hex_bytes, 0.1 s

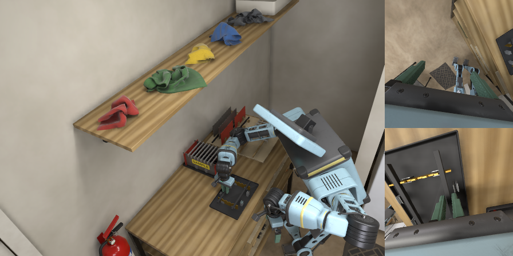R 12 1408 1145, 0 100 1, -82 0 57, 15. L 198 1190 734, 0 100 0, -11 0 99, 110. Base. Camera 2275, -8 62 78, 99 14 0

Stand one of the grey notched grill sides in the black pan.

7F280976D800800800DC5800800800800800800000800800800
